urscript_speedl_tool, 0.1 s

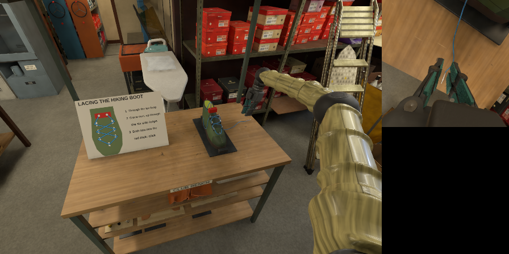R 346 625 905, -23 96 -14, -49 1 87, 19. Camera 717, 0 64 77, 100 0 0

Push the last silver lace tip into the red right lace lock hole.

speedl(in_tool([-0.040, 0.032, 0.113, 0.00, 0.00, 0.00]), a=5)
rq_move(213)
